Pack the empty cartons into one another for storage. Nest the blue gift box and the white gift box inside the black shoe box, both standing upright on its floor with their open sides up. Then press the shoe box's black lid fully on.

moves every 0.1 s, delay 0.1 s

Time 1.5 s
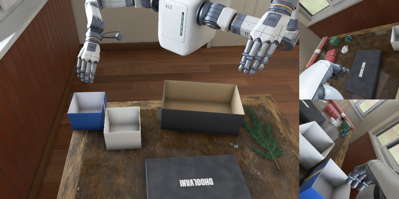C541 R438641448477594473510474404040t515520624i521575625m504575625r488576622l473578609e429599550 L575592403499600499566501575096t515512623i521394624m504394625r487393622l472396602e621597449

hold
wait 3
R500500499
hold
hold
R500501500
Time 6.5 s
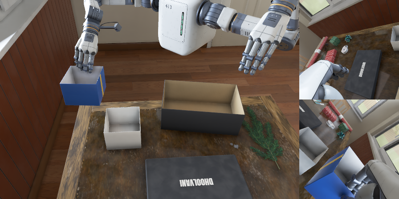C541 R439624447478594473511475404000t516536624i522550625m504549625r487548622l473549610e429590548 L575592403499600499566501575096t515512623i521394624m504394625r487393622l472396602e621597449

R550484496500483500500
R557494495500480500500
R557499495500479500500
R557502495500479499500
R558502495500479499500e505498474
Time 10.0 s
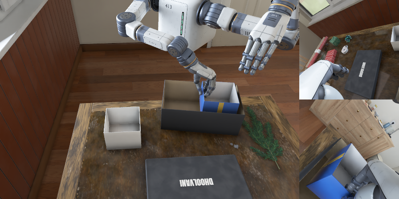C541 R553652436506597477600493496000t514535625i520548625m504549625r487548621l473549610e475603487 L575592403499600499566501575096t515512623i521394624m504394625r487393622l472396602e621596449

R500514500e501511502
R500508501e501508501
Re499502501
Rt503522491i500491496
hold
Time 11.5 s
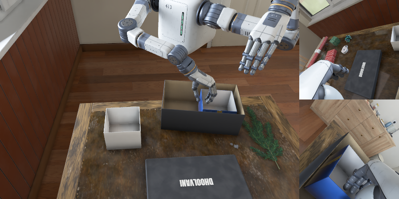C541 R554659436506597477600493496019t515527624i521561625m504561625r488559621l473561609e476609488 L575592403499600499566501575096t515512623i521394624m504394625r487393622l472396602e621596449

hold
Rm500501500
R499501500
hold
hold
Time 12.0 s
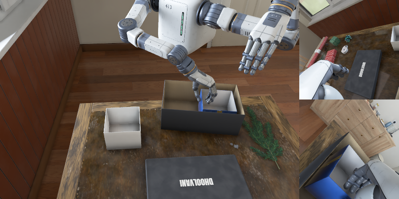C541 R554660436506597477600493496016t515531624i521563625m504562625r488563622l473565609e476609488 L575592403499600500566501575096t515512623i521394624m504394625r487393622l472396602e621596449

hold
R504500500e503503500
R508500500e507506499
R510499499e509506499
R508499499e508505499
R505500499e505503499
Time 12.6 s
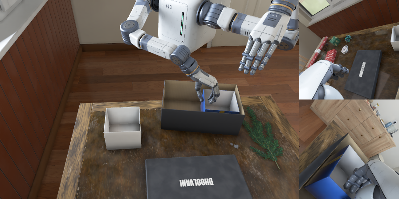C541 R557659436506597477600493496016t515531624i521563625m504563625r488563622l473565609e479611487 L575592403499600499566501575096t515512623i521394624m504394625r487393622l472396602e621596449

Re502500499
hold
hold
R500490500t500494500i500506500m500506500r500507500l500507500
R499478500t500487500i500513500m500513500r500513500l500513500
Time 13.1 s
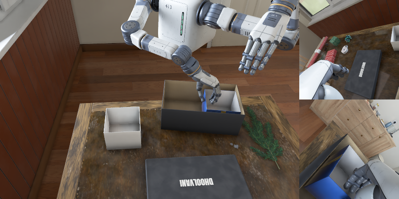C541 R558659436506597477600493496016t515531624i521563625m504563625r488563622l473565610e479611487 L575592403499600499566501575096t515512623i521394624m504394625r487393622l472396602e621596449

R497465499499500501500r500511500l500511500
R491458497r500507500l500507500e493473497
R474464491498500502500e484470501
R456477485496499504500e478474505
R446489480495498505500e476485509
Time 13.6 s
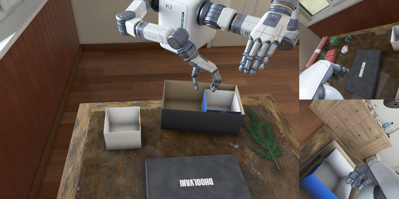C541 R546640432503596473600496497042t515518624i521575625m504575625r488576622l473578610e472598487 L575592403499600499566501575096t515512623i521394624m504394625r487393622l472396602e621596449

R443497479495498505500e479496509
R442500479495499505500e481500509 Le499502499
R441501479495499505500e484502508
R442501479495499505500e487498507
R443501479495499505500e491493504
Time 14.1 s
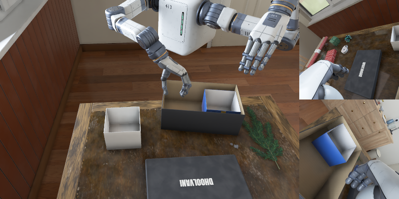C541 R518639421496594465600504500042t515518624i521575625m504575625r488576622l473578610e464597491 L575592403499600500566501575096t515512623i521394624m504394625r487393622l472396602e621597449

R445503479495498506500e496496503
R451506482496498505500e500502501
R463507486497499504500e502501500
R474506490497500503500e502501498
R487503495
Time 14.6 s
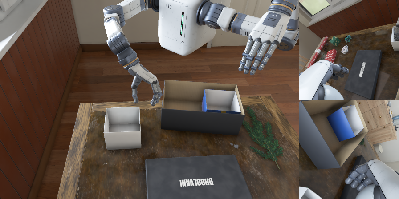C541 R493641411490590458599512501042t515518624i521575625m504575625r488576622l473578610e462596493 L575592403499600499566501575096t515512623i521394624m504394625r487393622l472396602e621597449

hold
hold
hold
hold
R498507498
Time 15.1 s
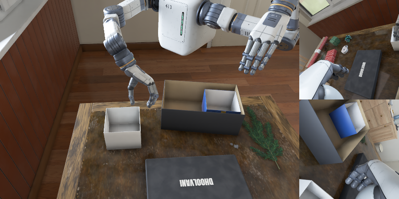C541 R490642411489590457599513501042t515518624i521575625m504575625r488576622l473578610e462596493 L575592403499600500566501575096t515512623i521394624m504394625r487393622l472396602e621597449

R496516497
R495523496500499500500
R495527497
R497527498
R499525499
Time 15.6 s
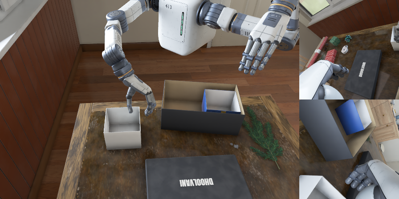C541 R488654409489590457599513502042t515518624i521575625m504575625r488576622l473578610e465603491 L575592403499600499566501575096t515512623i521394624m504394625r487393622l472396602e621597449

R499522500
R500518500
R500511500
hold
hold
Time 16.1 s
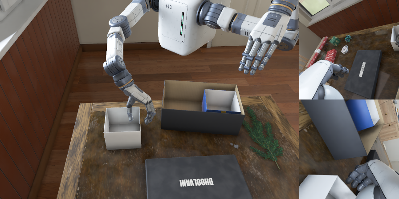C541 R488662409489590457599513502042t515518624i521575625m504575625r488576622l473578610e467607491 L575592403499600500566501575096t515512623i521394624m504394625r487393622l472396602e621597449

hold
Rt500506500i500496500m500496500r500494500l500497499
hold
Ri500496500m500496500r500494500l500496500
Rt500505500i500496500m500496500r500494500l500495500
Rt500504500i500496500m500496500r500494500l500495500
Rt500504500i500496500m500496500r500494500l500495500
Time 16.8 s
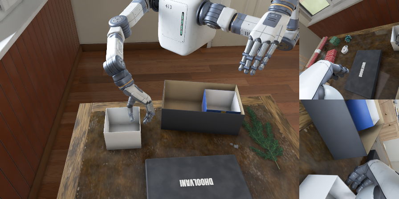C541 R488662409489590457599513502029t515525624i521570625m504570625r488567622l473572609e467607491 L575592403499600500566501575096t515512623i521394624m504394625r487393622l472396602e621597449

Rt500504500i500496500m500496500r500494500l500495500
Rt500504500i500496500m500496500r500494500l500495500
Rt500504500i500496500m500496500r500494499l500495500
Rt500504500i500496500m500496500r500494499l500495500
Rt500505500i500496500m500496500r500494500l500495500
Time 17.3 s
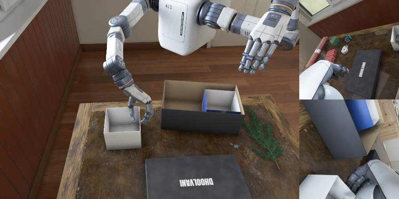C541 R488662409489590457599513502017t515531624i521564625m504564625r488558622l472564609e467607491 L575592403499600500566501575096t515512623i521394624m504394625r487393622l472396602e621597449

Rt500505500i500496500m500496500l500495500
Rt500505500i500496500m500496500r500495500l500495500
Rt500505500i500496500m500496500l500495500
Rt500505500i500496500m500496500l500495500
Rt500500499i500495500m500496500r500499500l500496500
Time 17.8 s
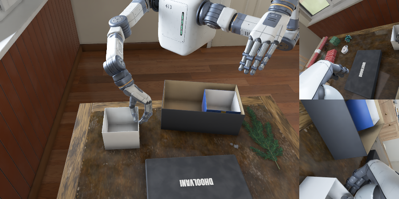C541 R488662409489590457599513502005t515537625i521558625m504558625r488552622l472556609e467607491 L575592403499600500566501575096t515512623i521394624m504394625r487393622l472396602e621597449

Rt500499499i500495500m500496500
Ri500495500m500495500r500499499
Rt500502500i500499500m500501500r500498499l500498500
Rt501510497i500497498m500500499
Rt502518494i500494497m500499498r500498499
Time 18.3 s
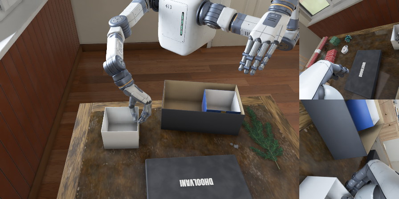C541 R488662409489590457599513502002t515536624i521553626m504553625r487551622l472552609e467607491 L575592403499600500566501575096t515512623i521394624m504394625r487393622l472396602e621597449

Rt502521492i500491496m500496498r501497499
R501495500t502518493i499490496
R501486500i499489495
R503475501m501497499
R507465503t501517493e489479504
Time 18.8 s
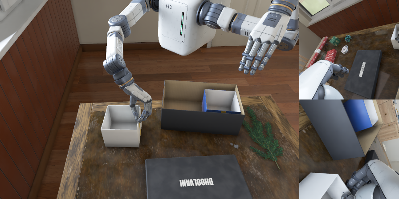C541 R488658409489590457599513502000t516540624i521554625m504552624r488550621l472551609e465604491 L575592403499600500566501575096t515512623i521394624m504394625r487393622l472396602e621597449

R510455505500501500500
R512448506
R516446508500502500500
R521448511501502500500
R531456515500503500500e497471504
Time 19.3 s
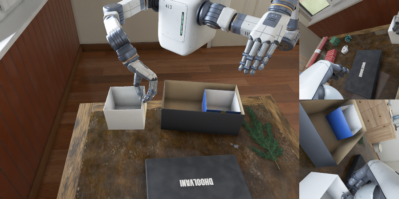C541 R494635412489590457599513500000t516540624i521554625m504552624r488550621l472551609e461593493 L575592403499600500566501575096t515512623i521394624m504394625r487393622l472396602e621597449

R542473520500504500500
R549486524500504500500
R552494526500505500500
R553499526500505500500e509483498
R554500526501505500500e515481496
